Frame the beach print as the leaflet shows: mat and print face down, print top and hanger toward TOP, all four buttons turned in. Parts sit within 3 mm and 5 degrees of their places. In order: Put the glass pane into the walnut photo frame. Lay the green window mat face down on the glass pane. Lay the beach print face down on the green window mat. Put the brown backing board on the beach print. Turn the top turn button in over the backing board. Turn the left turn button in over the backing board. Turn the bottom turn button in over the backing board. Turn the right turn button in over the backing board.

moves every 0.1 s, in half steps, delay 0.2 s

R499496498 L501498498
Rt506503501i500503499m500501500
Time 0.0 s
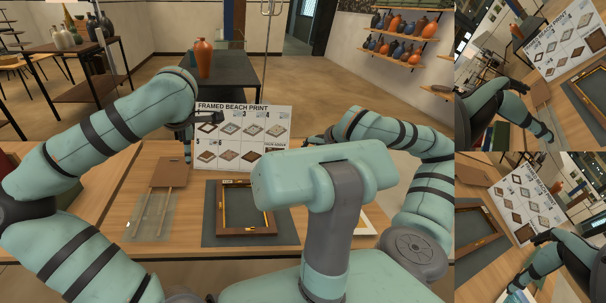C536 R563606374500600500475500597081t513490603i518589604m503590605e640586354 L473581355500600500525500403080t513510603i518411604m503410605e421569297

R501498498t531522501i501508497m500508499 L499496498
Rt549548489i503521488m500519496
Rt542569472i504526481m500530487
Rt509575460i504523481m500528483
Rt487555468m500515489
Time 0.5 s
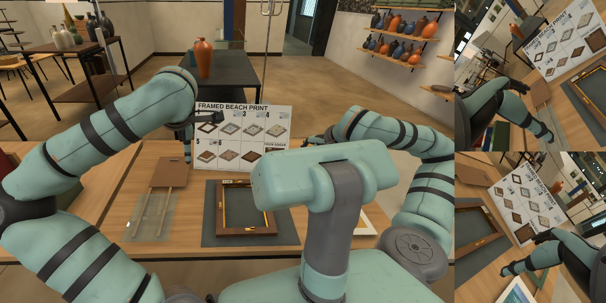C536 R563606374500600500475500597071t554519600i520603598m503603603e640586354 L473581356500600500525500403080t513510603i518411604m503410605e421569297

Rt485528483i501504496m500508493
Rt493509494i499499501
Rt496495505i494479516m500485510
Rt492482510i492451523m500439515
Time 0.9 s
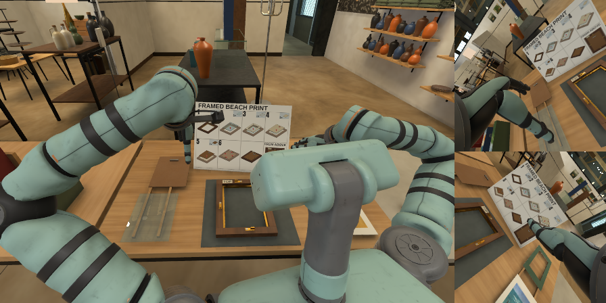C536 R563606374500600500475500597026t552584564i522618585m503626589e640586354 L473581356500600500525500403080t513510603i518411604m503410605e421569297

Rt483470510i494434516m501416487
Rt474463500i498447505m502432462
Rt477470495i500471498m502469461
Rt483480494i500491498
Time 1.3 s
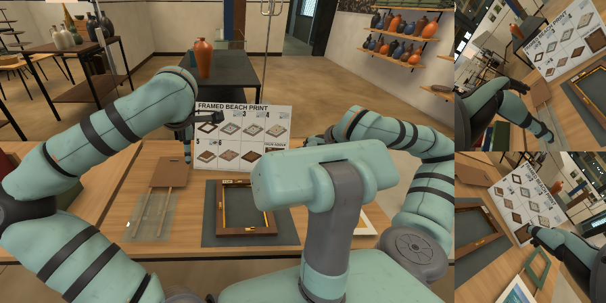C536 R563606374500600500475500597000t539564575i514562608m504552593e640586354 L473581356500600500525500403080t513510603i518411604m503410605e421569297

Rt493492497i500496499
Rt497497498i500496499m500500498 Lm500501500
R489500497501500502500t499498498i500497499 L496504499499498498500t500494501i500506501m500506500
R474506497500498506500t499499499i500497499 L488512502498494494500t500489501i500511501m500512500
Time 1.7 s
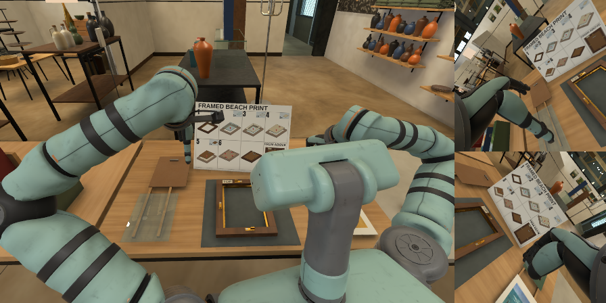C536 R563606374500600500475500597000t520539569i514543606m505536563e640586354 L473581356500600500525500403080t513510603i518411604m503410605e421569297

R445516498502496512500t498499499 L473528506495486489500t500488501i500512501m500512500
R412530499503492516500 L456546513490478482500t500488500i500511500m500512500
R393538499505490517500 L444558517489474478500t500489500i500511500m500512500
R389542498507488517500e410546563 L441562518489472478500t500488500i500511500m500512500
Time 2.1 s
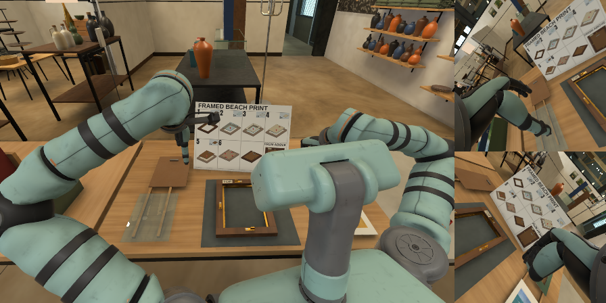C536 R554609374494600500473498596000t518537568i514540605m505537562e632588361 L469586357506600497532495405063t513499605i518423606m504422605e417573295

R388544496508488519500e407558558 L442562515490470480500t500488500i500511500m500511500
R391544493510486518500e406564547 L445560512490468480500t500495500i500502500m500501500
R393546491512486519500 L445560511490466480500t501484497i500510498m500505499
R392544489513486521500 L445562511489464478500t500498500i500503500m500503500
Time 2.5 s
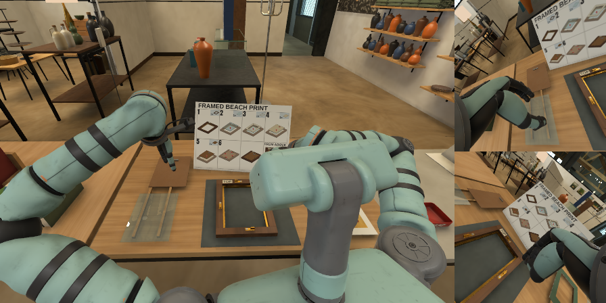C536 R529619374482598504466490593000t518537568i514540605m505537562e612598373 L456601361524597492550481416036t513485605i518436606m504436605e412580290

R392544487513486521500 L443564511489462478500t500494499i500507499m500504499
R391544485513486521500 L441566512489462478500t501484495i500512497m500508498
R395544484513486521500 L440566510490460480500t500503500i500498500m500500501
R394544482513484523500 L440568508488458481500m500498501
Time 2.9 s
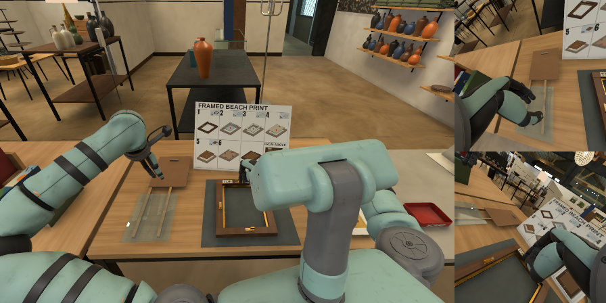C536 R505629373469594509458477588000t518537568i514540605m505537562e592613378 L444615364542590493566464435024t513478604i518443605m504440605e409586286

R396546481513480521500 L439570506487458479500t499511503
R398548481512476517500 L439570504489456478500
R401546482511472515500e452544481 L442568503492456480500
R407546482510468512500e459528483 L446564502492458481500
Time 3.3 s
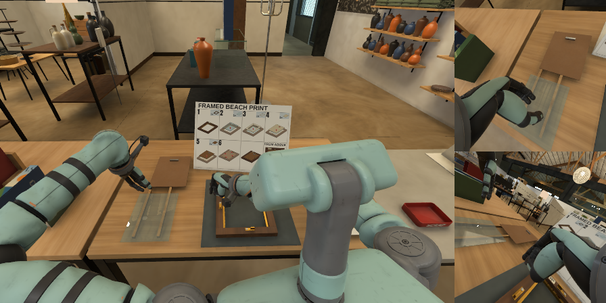C536 R480640370455588512451464579000t518537568i514540605m505537562e577628375 L431631366558581500575446462029t513481604i518440605m504439605e407591283

R418542485507466508500e464518486 L450558501493462483500
R428538489504466507500e469510488 L456552501493466485500
R443528492502470506500 L466542500495472489500
R461516495499476504500 L477528499498478492500
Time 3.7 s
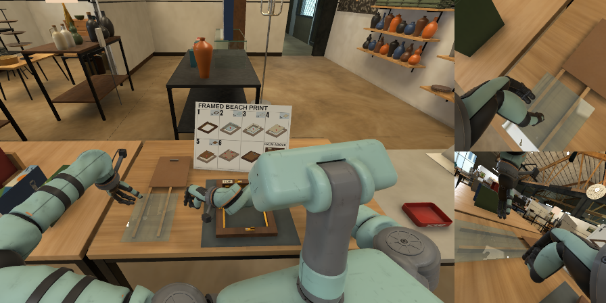C536 R460650366447585505436457564000t518537568i514540605m505537562e568632371 L419645368567572515574433489030t513482605i518439605m504439605e406595283

R476506497499484504500 L487516498499486496500
R487500500499492504500 L493506498499494498500
R496498499 L499500498500498500500
hold
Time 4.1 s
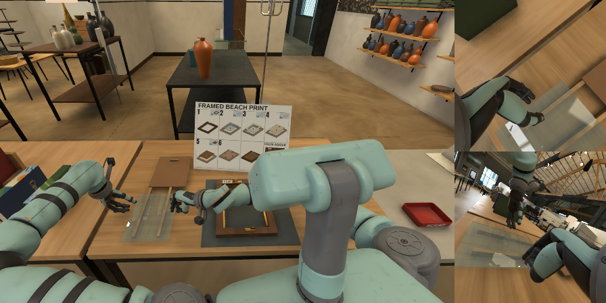C536 R451654365445583496428455553000t518537568i514540605m505537562e565631370 L413652368569569523571429501030t513482605i518439605m504439605e405596283

hold
hold
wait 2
R505494496 L506492498
hold
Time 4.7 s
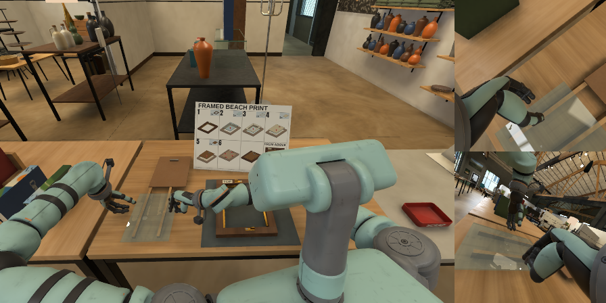C536 R451654365445583496428455553000t518537568i514540605m505537562e565632370 L413652368569569523571429502030t513482605i518439605m504439605e405596283

hold
hold
R504504501
R506510500 L504498501500498500500
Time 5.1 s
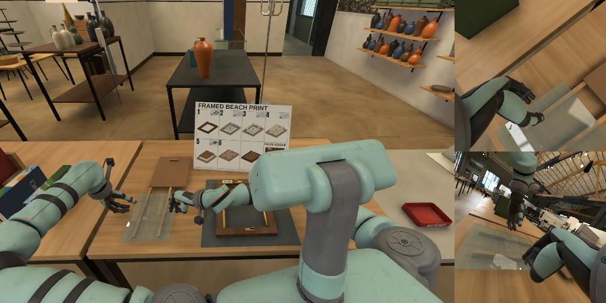C536 R451654365444583496428455553000t518537568i514540605m505537562e565632370 L414651368569569523571429501030t513482605i518439605m504439605e405596283

R507512502
R505512503 L504498501
R504510501
R504508499
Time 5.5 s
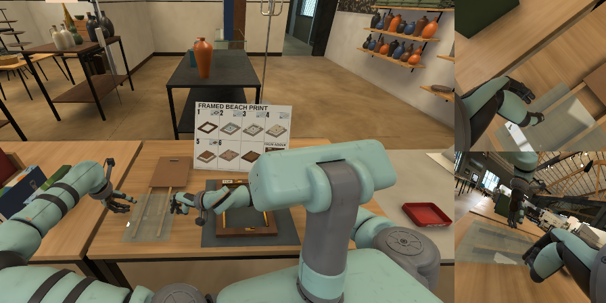C536 R452657365444583496428455553000t518537568i514540605m505537562e566634370 L414652369569569524570429502030t513482605i518439605m504439605e405596283

R503506497
R503504497
R504504499
R502504499
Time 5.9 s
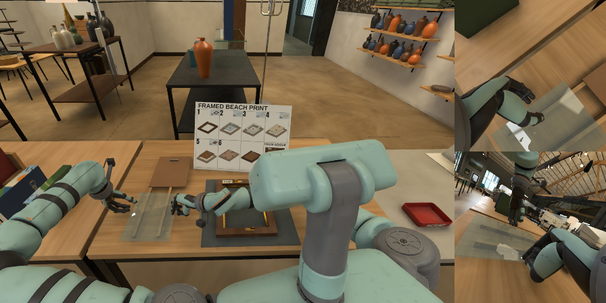C536 R452659365444583496428455553000t518537568i514541605m505537562e566635370 L414652369569569524571429502030t513482605i518439605m504439605e405596283

R502504499
R501504498
Ri500499500
R503502497
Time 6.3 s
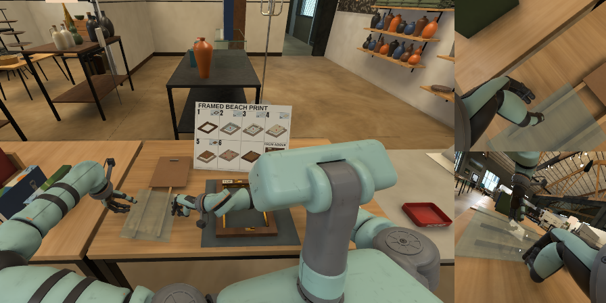C536 R452660365444583496428455553000t518537568i514541605m505537562e566636369 L414652369569569524570429502030t513482605i518439605m504439605e405596283

R503502497
hold
R501500498i500499500
hold
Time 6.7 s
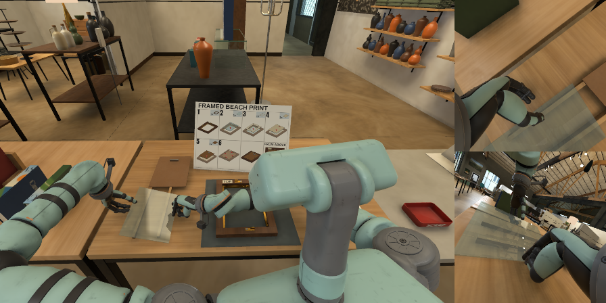C536 R452661365444583496428455553000t518537568i514540605m505537562e567637369 L414652369569569524570429502030t513482605i518439605m504439605e405596283

hold
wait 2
L512498498499500496500
L523500499500500492500
L525500501501500489500
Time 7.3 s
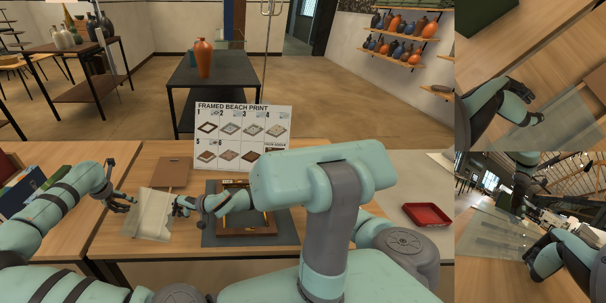C536 R452661365444583496428455553000t518537568i514540605m505537562e567637369 L414652369569569524570429502030t513482605i518439605m504439605e405596283

R501500498 L523498499501500489500
L518490499502500491500
L516480499500502492500
L515474500500502492500
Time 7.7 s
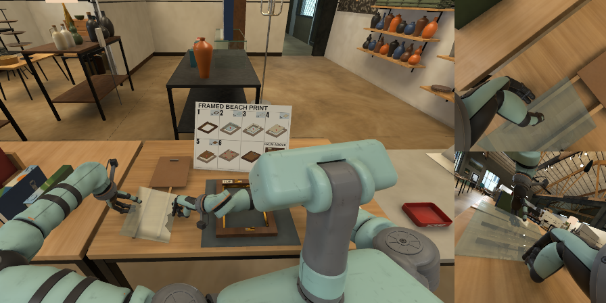C536 R452661365444583496428455553000t518537568i514540605m505537562e567637369 L419652369574563524565424502030t513482605i518439605m504439605e405597283

L512472498502500491500t500495500i500502500m500503500
L510472499502500491500i500504500m500505500
L510472499500500492500i500499500m500505500
L508480500t501492498i500504499m500502499
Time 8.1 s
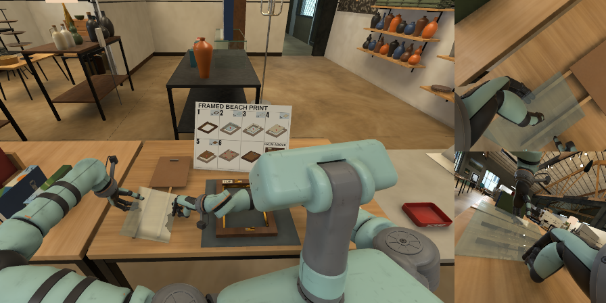C536 R452661365444583496428455553000t518537568i514540605m505537562e567637369 L422647369578558524560420501027t513480605i518439605m504440605e405596283

Lt502482494i500510497m500504498
Lt503475489i499516495m500507496
Lt501484493i499511497m500505498
Lt501487493i499511496m500505498
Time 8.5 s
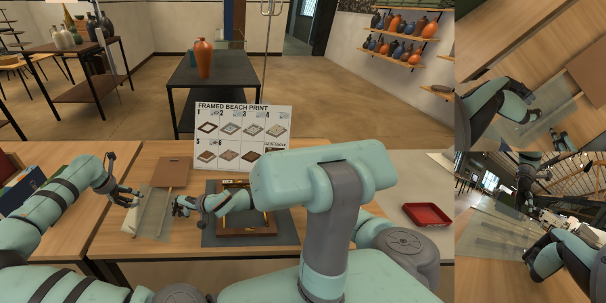C536 R452660365444583496429455553000t518537568i514540605m505537562e567637369 L423644369579556523557418502009t514467602i518445604m504444604e405595283

Lt501488494i500513495m500504499
Lt502486493i500516494m500507498
Lt502484492i500517493m500508498
Lt502483491i499518493m500508498
R501500498i500501500 Lt502482490i499518492m501509497
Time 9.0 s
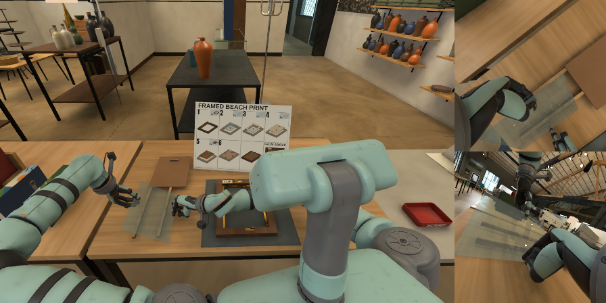C536 R452660365444583496429455553000t518537568i515540604m505537562e567637369 L423644369579556523557418502000t514459599i518450603m503449603e405595283

R512488498 Li500519492
R520474498i500501500 Lt504481489i503519492
R527458500i500499500e519466515 L503490497
R529450500i500498500 L503486497t502479487m500509496
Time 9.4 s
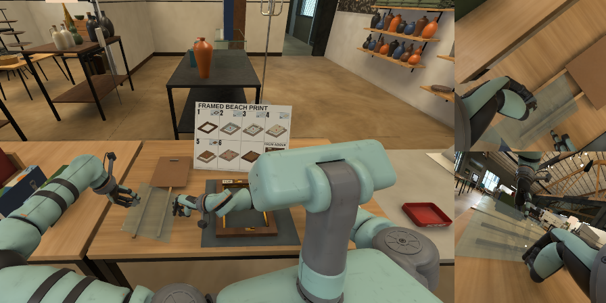C536 R454658366444583496428455553000t518537568i515540604m505537562e568636370 L423645369579556523557418502000t515459600i520451604m504450604e405595283

R529446500i500499500 L503474497
R527446498i500501500 L504464499
R527448500 L502454499
R527452498 L501450498
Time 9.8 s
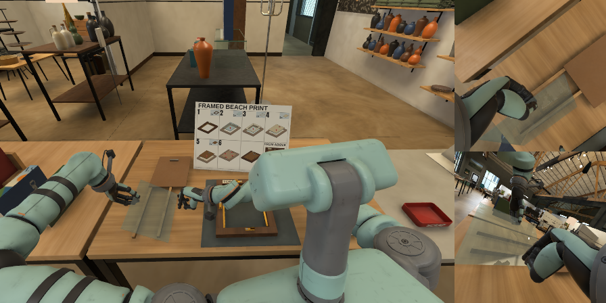C536 R460647366444583496429455553000t518537568i515539604m505537562e573628374 L423640369579556523557418502000t514459600i516450604m504449604e406594283

R516468499 L501450498
R506486498i500501501 L504456499
L504466499
L502478499
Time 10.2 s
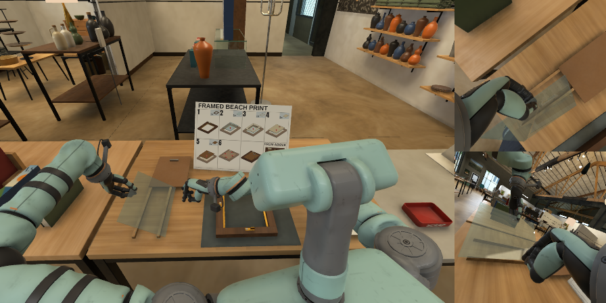C536 R463641366444583496428455553000t518537568i515538604m505537562e576623375 L423630369579556524558418502000t514460600i516451604m504449604e406592283

Ri499501500 L502488499i500519491m500511495
hold
hold
L503496497
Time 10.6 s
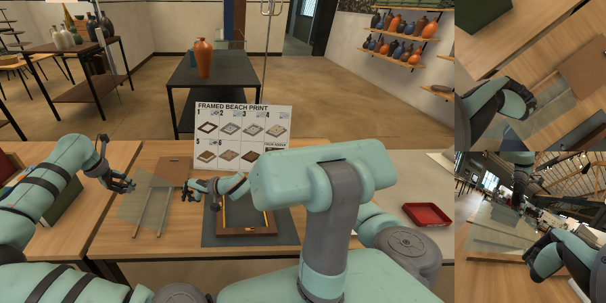C536 R463641366445583496428455553000t518537568i515539604m505537562e576623375 L423628369579556523557418502000t514460600i519451604m504449604e406592284

B494495500
B485487499
Lt504477486i497517492 B475479498
L514486492502500499500 B466471497
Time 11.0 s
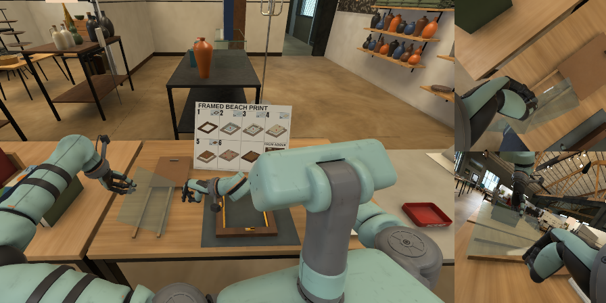C536 R465642364445583495428456553000t518537568i515540604m505537562e580623373 L425629368580556523557418502000t514460601i520452604m505449605e410592281

B459465497
B455462497
B454462496
R500500500 B455463496
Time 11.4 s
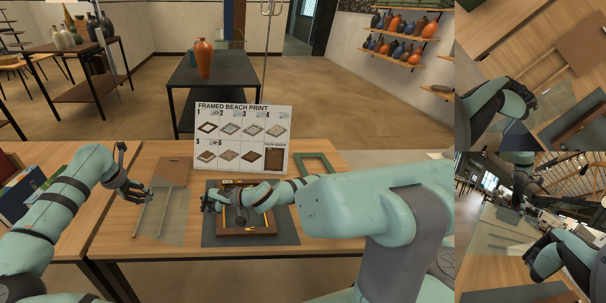C536 R486641351444583496429455554000t518537568i515540604m505537562e599623360 L446627355580556523557418501000t514460601i518451604m504449605e428591269

L498498501 B460466497
Lt505477485 B467472498
B476480498
B486489499
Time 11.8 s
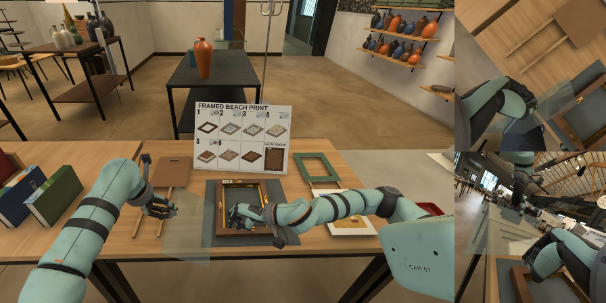C536 R506641338444583497430455555000t518537568i515540604m505537562e618623346 L465627342580556522557418500000t514460601i518451604m504449605e447592257

hold
hold
hold
R505494494500498500500
